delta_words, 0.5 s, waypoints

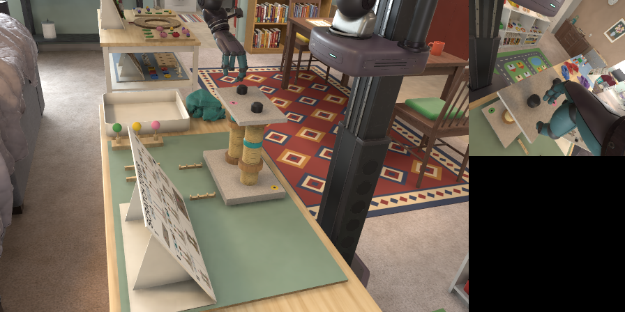R 26 421 1214, -1 100 -1, 66 0 -75, 47, tips 14 16 124, 24 77 125, 7 78 125, -10 40 66, -21 39 59. Base. Camera 773, 4 51 86, 100 -8 0

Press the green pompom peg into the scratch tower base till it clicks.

R left 128 down 41 away 26 tipnear 5 cw 42 tipleft 2 close 1t500500500m500500500r500500500l500500499 B500500500
